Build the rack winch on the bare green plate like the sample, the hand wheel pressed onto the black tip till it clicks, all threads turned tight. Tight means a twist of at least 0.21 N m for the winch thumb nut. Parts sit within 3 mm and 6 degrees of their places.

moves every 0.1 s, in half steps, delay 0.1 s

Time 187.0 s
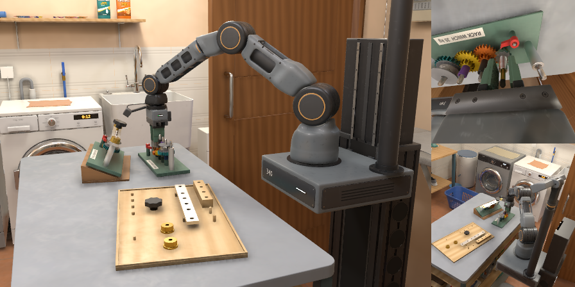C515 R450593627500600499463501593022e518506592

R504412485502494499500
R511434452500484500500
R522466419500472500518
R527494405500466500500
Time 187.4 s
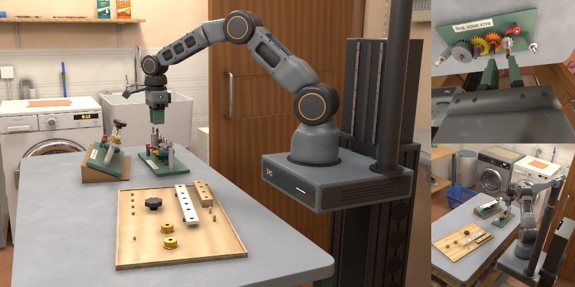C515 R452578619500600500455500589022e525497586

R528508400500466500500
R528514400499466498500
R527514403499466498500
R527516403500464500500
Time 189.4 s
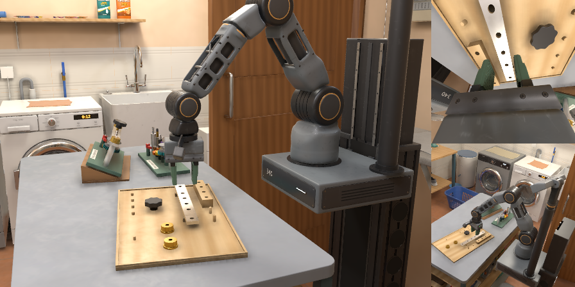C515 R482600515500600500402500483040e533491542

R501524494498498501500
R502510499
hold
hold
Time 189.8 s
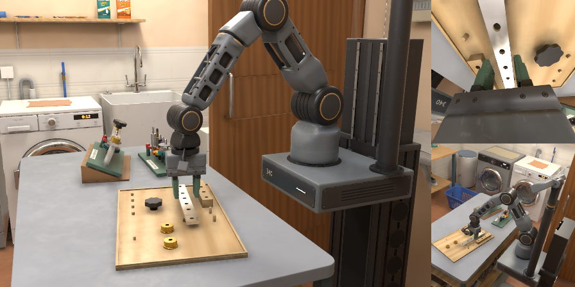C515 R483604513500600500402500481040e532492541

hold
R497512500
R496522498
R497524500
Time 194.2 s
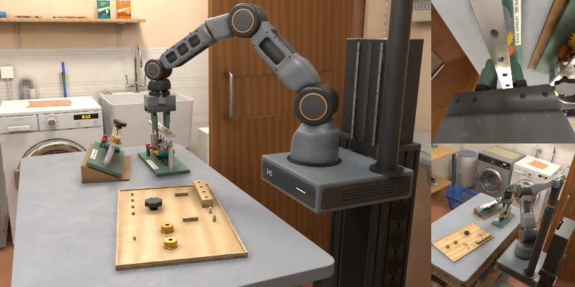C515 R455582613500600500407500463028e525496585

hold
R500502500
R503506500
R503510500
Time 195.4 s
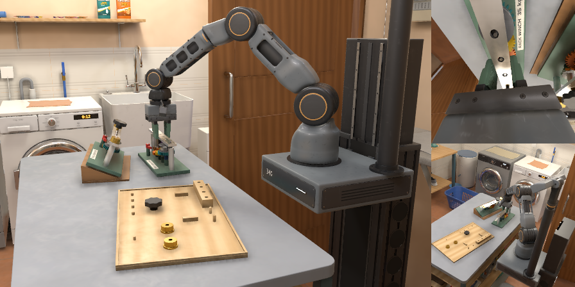C515 R455591614500600500407500463028e522499586

R500506500
hold
hold
R500500500501500502510
R500500500501500502507
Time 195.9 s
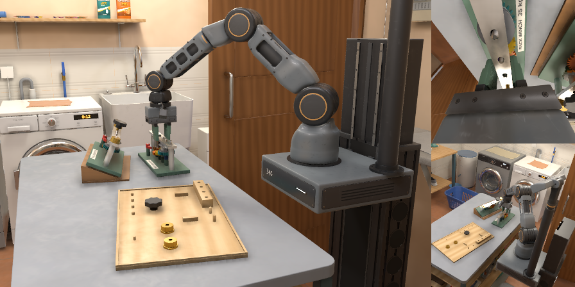C515 R455591614500600500407500463028e522499586

hold
hold
R500496500
R500474497
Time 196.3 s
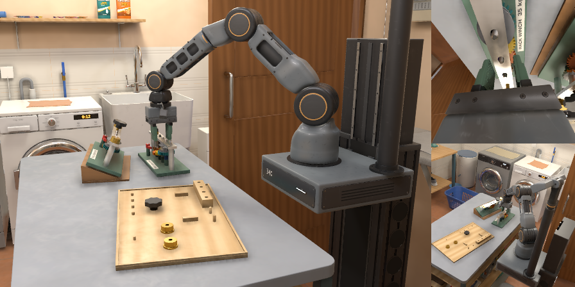C515 R455591614500600500407500463035e522499586

R500452490
R505446459
R510454426499498498505
R513476403
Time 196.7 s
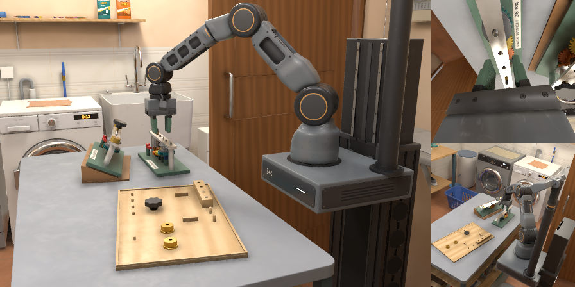C515 R456581605500600500407500462035e527493580

R514498395500498500500
R513512393
R513516393
R514518395497498500500
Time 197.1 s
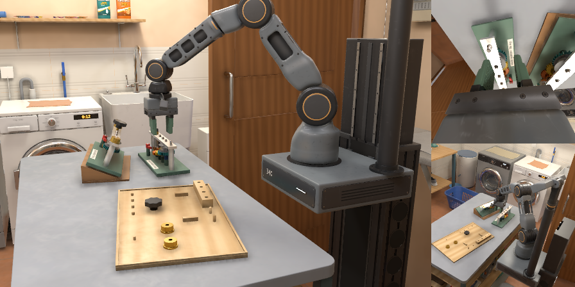C515 R459582584500600501408500462040e531489571

R514518395
R513520393500498500500
R515520392
R514520395
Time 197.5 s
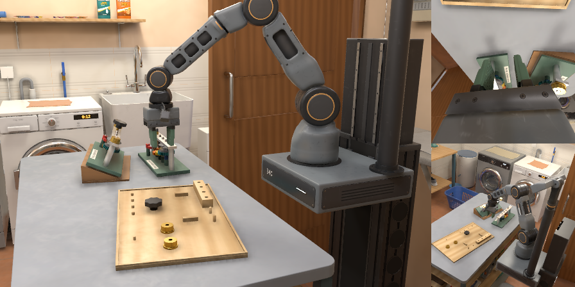C515 R463587558500600501408500460040e531488562

R514520395497498500500
R514520395
R514520395500498500500
R514518395
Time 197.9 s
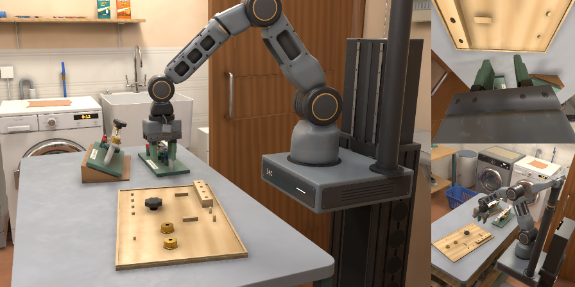C515 R466590538500600500409500459040e530490552

R513518393
R511518394497498500500
R512520396
R514520398
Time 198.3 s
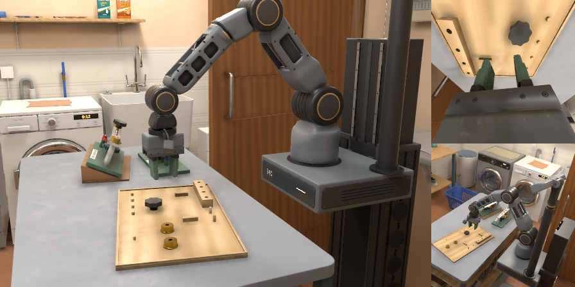C515 R469595512500600500409500458040e528494542

R514520395500498500500
R514520395
R514520398498498501500
R512524412
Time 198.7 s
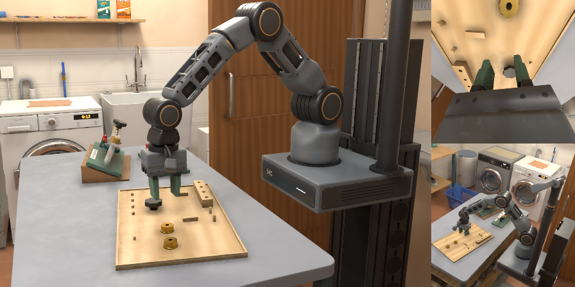C515 R472599491500600501410501457040e527501530

R509526431
R505524459
R501518484
R499510496
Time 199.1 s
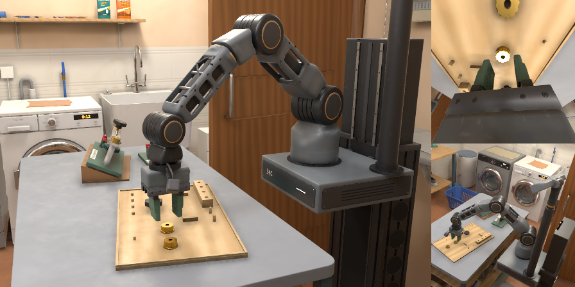C515 R474605478500600500410500457040e526507523

hold
hold
hold
hold
R501512502500498500500
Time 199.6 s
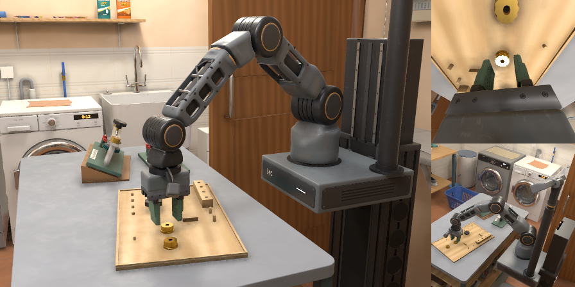C515 R474605478500600500410500457040e526507523

R503524500
R503526500
R500520500
R500512500
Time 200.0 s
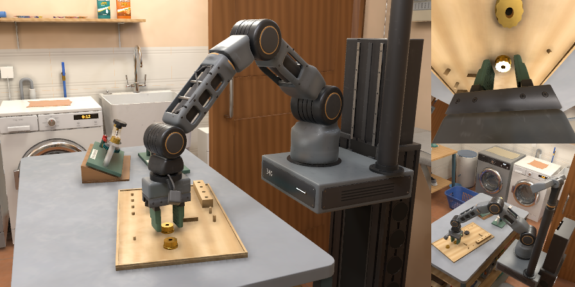C515 R474611478500600500410500456040e525509522

hold
hold
R500498500499500498460
hold
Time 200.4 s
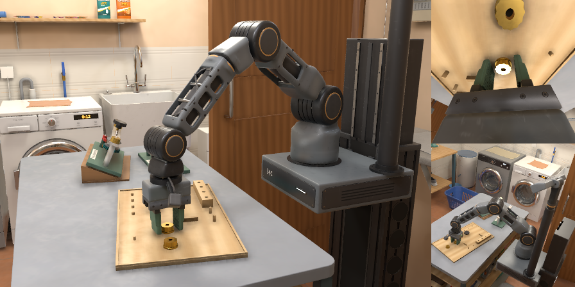C515 R474611478500600499410500456040e525510522

hold
hold
hold
hold
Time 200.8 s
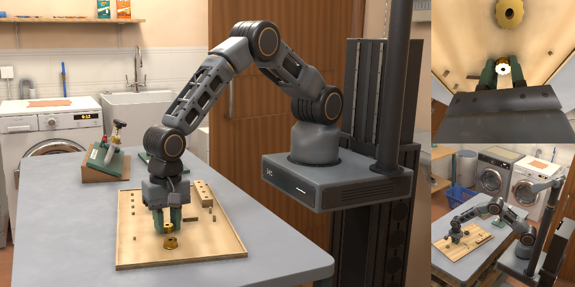C515 R474610478501600499410500456026e524510522

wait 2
R500498503
R498480511500498500500
R498460524500496500500
R497452552500490500500
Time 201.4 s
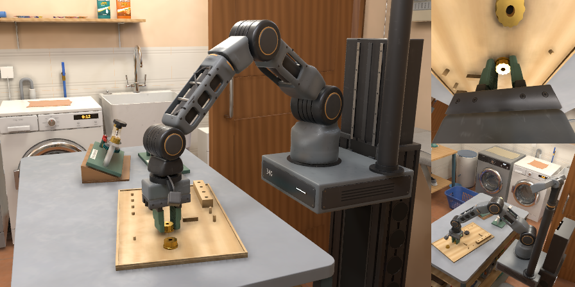C515 R474608480501600499411500455026e526506524

R494456579500486500500
R492464596500484500500
R492472600503484500500
R492476600503484500500
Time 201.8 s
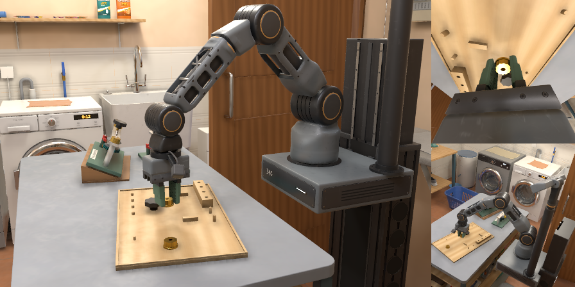C515 R472598500500600499417500445026e528497536

R492478600500484500500
R491478602500482500500
R492476600502482499500
R492476600503484500500
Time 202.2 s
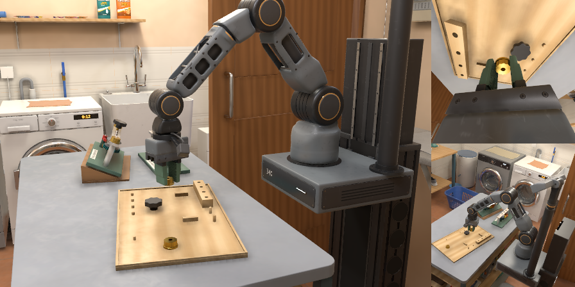C515 R471593522500600499425500434026e531490547

R492478600501484502500
R492478600500484500500
R492478600502484499500
R491478599502482499500
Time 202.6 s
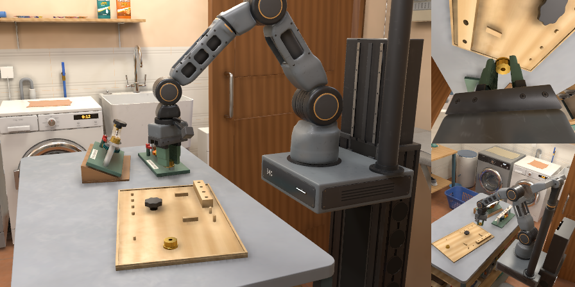C515 R469588545500600499433500425026e534487557

R492478600500482500500
R492478600501484502500
R492478600503484500500
R491478599502484499500
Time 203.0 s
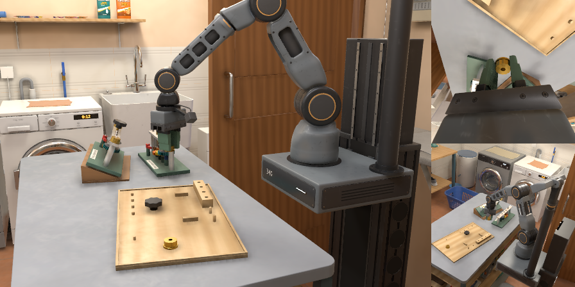C515 R467584567500600500444499417026e536485565

R491480599500484500500
R493488585501486502500
R494498566503488500500
R496508538502492499500
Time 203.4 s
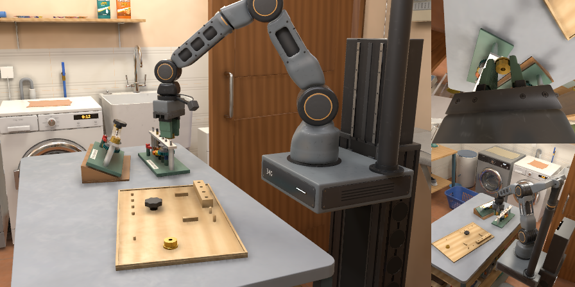C515 R466581585500600500453500412026e535486572

R498512517
R499508506
hold
hold
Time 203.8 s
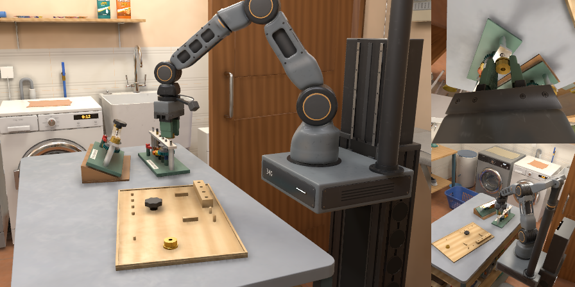C515 R465583588500600500454500411026e534487573

hold
R500504500
R501508502
R501510502
R501510502498500501500
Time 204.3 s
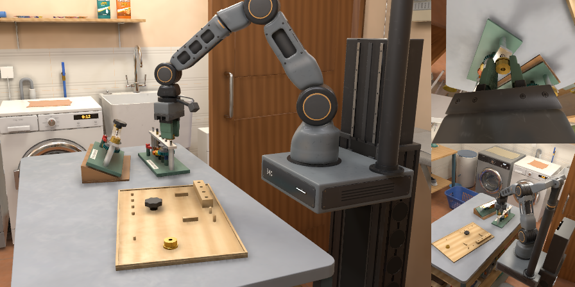C515 R466584588500600500454500411026e534487573

R500512500
R500514500
R500518500
R500510500
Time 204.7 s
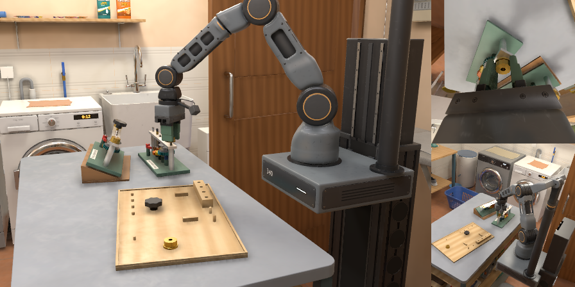C515 R466587588500600499454499411026e532488574

R500504500
hold
hold
R500502500500546500500
R500502500500592500500
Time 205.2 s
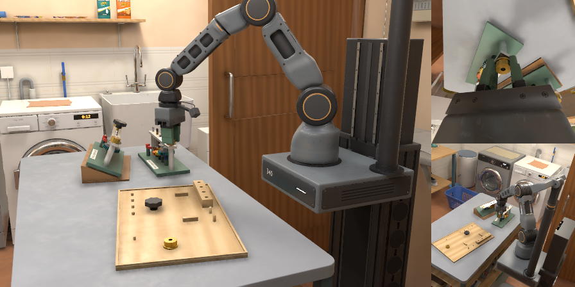C515 R466588588500600499450499413026e532488574

R500502500500608500500
R500502500500610500500
R500502500500610500500
R500502500500608500500
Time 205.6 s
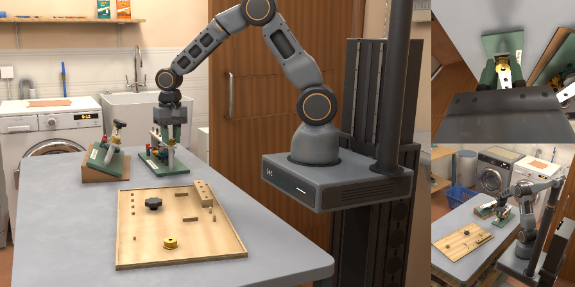C515 R466588588500600500401500487026e532488573

R500502500500608500500
R500502500500606500500
R500502500500608500500
R500502500498610501500
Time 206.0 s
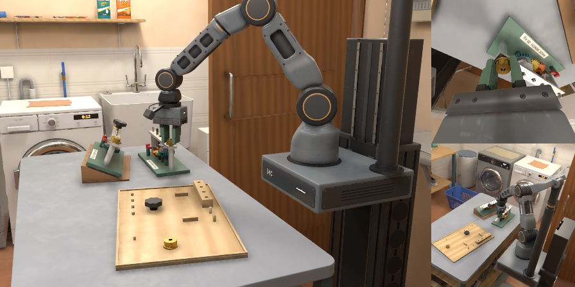C515 R466588588500600500417500555026e532488573

R500502500498610501500
R500502500500610500500
R500502500499608498500
R500500500498608501500
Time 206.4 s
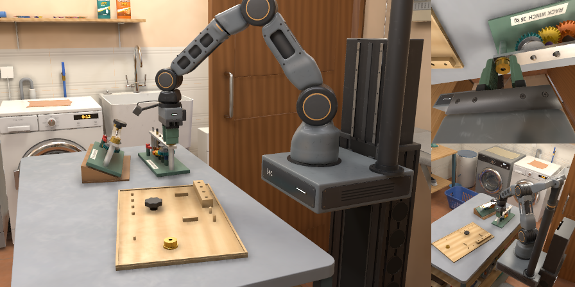C515 R466588588500600500485500599026e532488573

R500500500500608500500
R500500500500608500500
R500500500498608501500
R500500500498608501500
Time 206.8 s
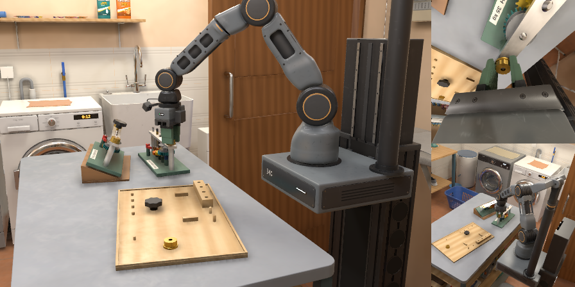C515 R466588588500600500570500572026e532488573

R500500500498610501500
R500500500498608501500
R500500500498608501500
R499500498498610501500
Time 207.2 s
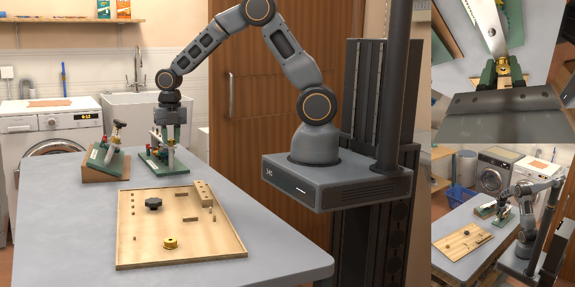C515 R466588588500600500600500507026e532488573

R499500498498608501500
R499500498498608501500
R500500500498608501500
R500500500498608501500
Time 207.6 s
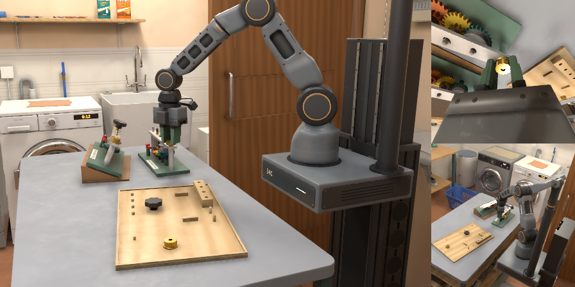C515 R466588588500600499566500425026e532488574

R500500500500610500500
R500500500500602500500
R500500500500562500500
R500500500500522500500
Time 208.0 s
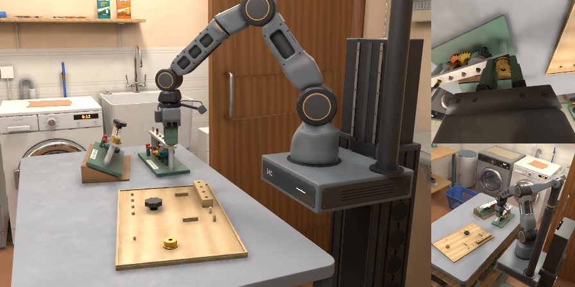C515 R466588588500600499506499400026e532488574

hold
R500500500500500500500
R499500498500500500511
hold
hold
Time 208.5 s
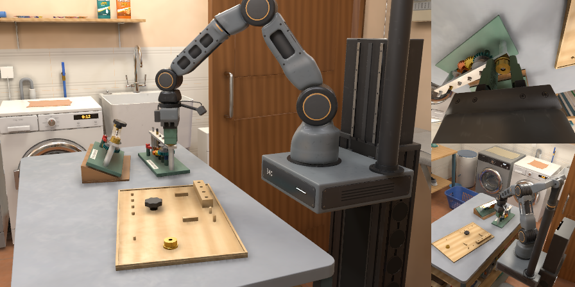C515 R466588588500600499502499400027e532488573

hold
hold
hold
R501500502500492500500
R501500502500454500500
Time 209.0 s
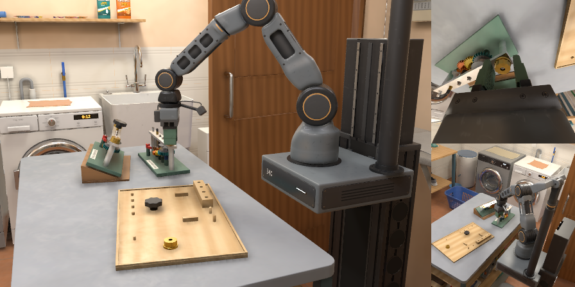C515 R466588588500600499504499400037e532488573

R500500500500414500500
R500500500500396500500
R500500500500394500500
R500500500500392500500
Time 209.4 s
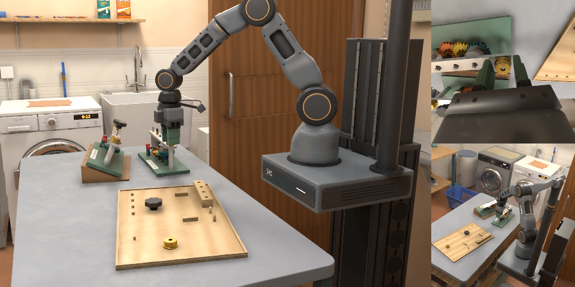C515 R466588588500600499570500428037e532488574

R500500500500394500500
R500500500500392500500
R500500500500392500500
R500500500500392500500
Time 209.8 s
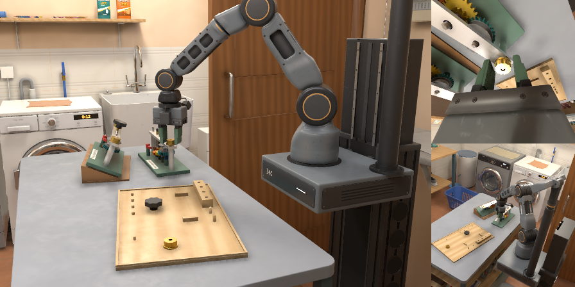C515 R466588588500600499600500502037e532488574

R500500500500394500500
R500500500500394500500
R500500500500392500500
R500500500500392500500
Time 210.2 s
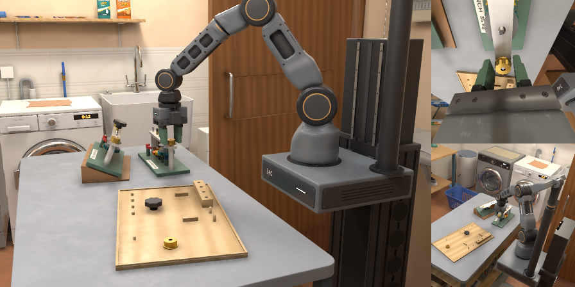C515 R466588588500600499574500567037e532488574

R500500500500392500500
R500500500500390500500
R500500500500390500500
R500500500500392500500
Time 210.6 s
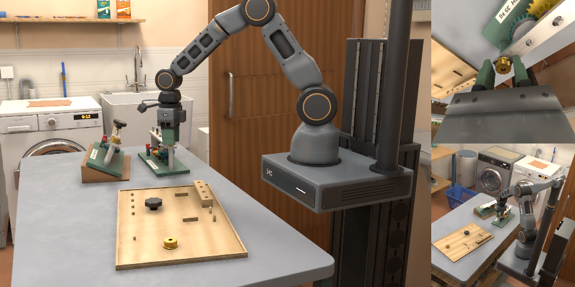C515 R466588588500600499491501600037e532488574

R500500500500392500500
R500500500500394500500
R500500500500392500500
R500500500500392500500
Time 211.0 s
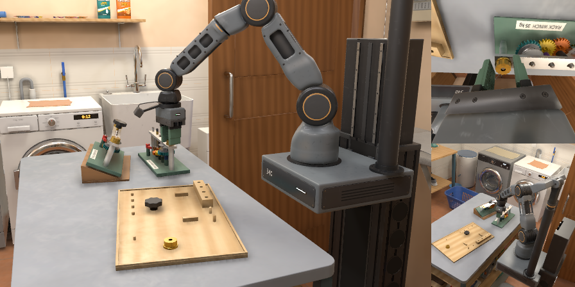C515 R466588588500600500421500561037e532488574

R500500500500392500500
R500498500500394500500
R500498500500392500500
R500500500498394501500
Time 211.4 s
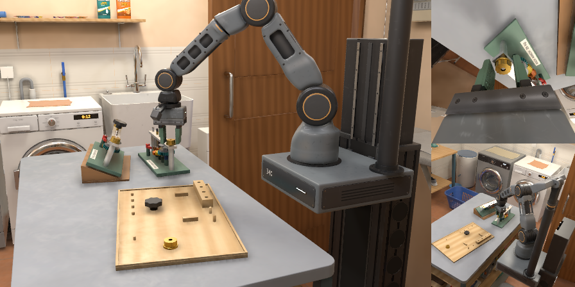C515 R466588588500600500400500494037e532488573

R500500500498392501500
R500500500501392502500
R500500500501400502500
R500500500500438500500
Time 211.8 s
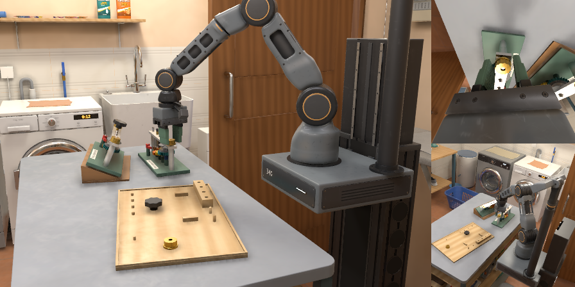C515 R466588588500600499443499418037e532488573

R500500500500478500500
hold
R500500500500502500463
R500500500
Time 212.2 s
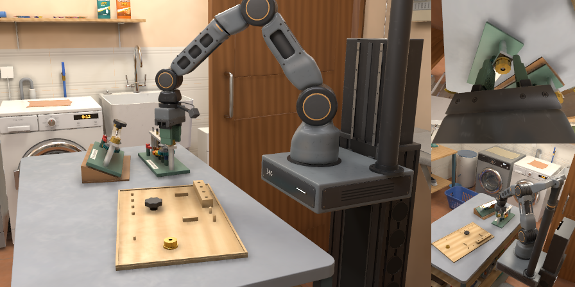C515 R466588588500600499451499413037e532488573

hold
hold
hold
hold
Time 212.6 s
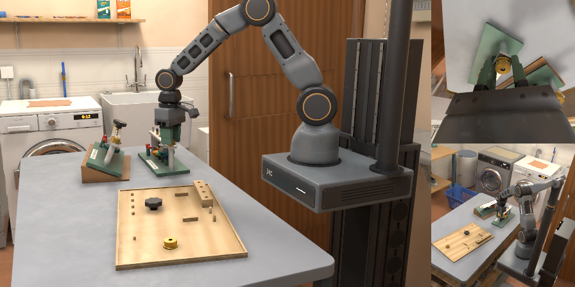C515 R466588588500600499451499413027e532488574

hold
hold
R500500500500506500500
R500500500500544500500
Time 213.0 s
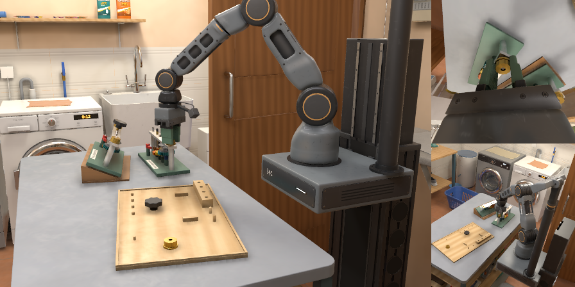C515 R466588588500600499446499416026e532488574

R500500500500586500500
R500500500500606500500
R500500500500608500500
R500500500500608500500
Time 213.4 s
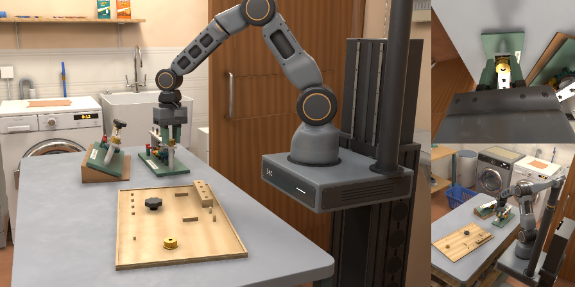C515 R466588588500600500405499469026e532488573

R500500500499608498500
R500500500499608498500
R500500500500608500500
R500500500500608500500
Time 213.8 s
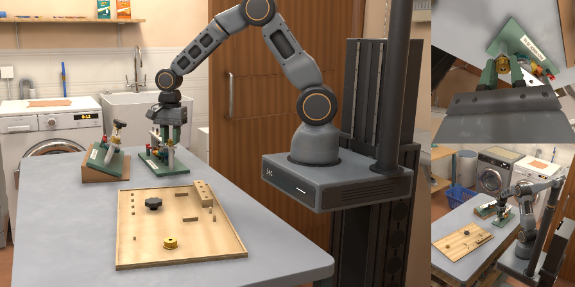C515 R466588588500600500413500549026e532488573

R500500500500608500500
R500500500500608500500
R500500500498608501500
R500500500498608501500
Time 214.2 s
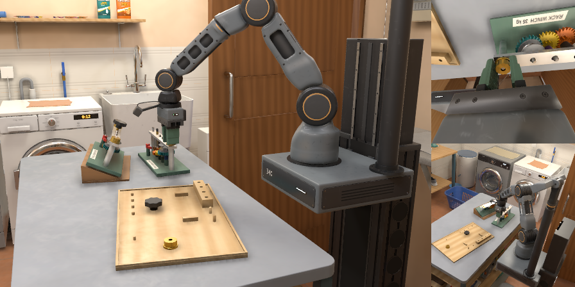C515 R466588588500600500487500599026e532488573

R500500500500610500500
R500500500500606500500
R500500500498608501500
R500498500498608501500
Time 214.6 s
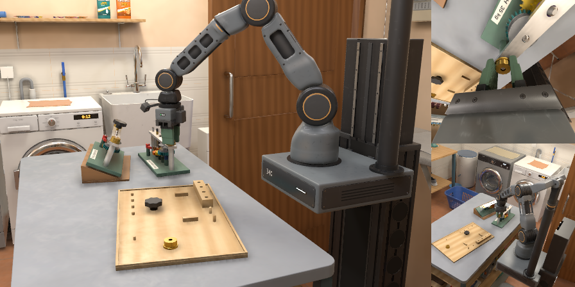C515 R466588588500600500564500577026e532488573

R500498500498606501500
R500498500498608501500
R500498500498608501500
R500498500498606501500
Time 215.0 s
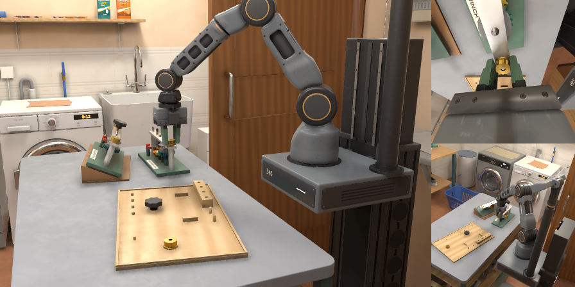C515 R466588588500600500600500506026e532488574

R499498498498608501500
R499498498500608500500
R499498498500608500500
R500498500498608501500
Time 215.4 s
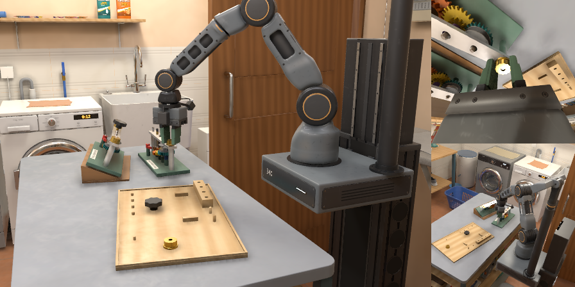C515 R466588588500600500573499431026e532488574

R500498500500610500500
R500498500500608500500
R500498500500600500500
R500498500500562500500
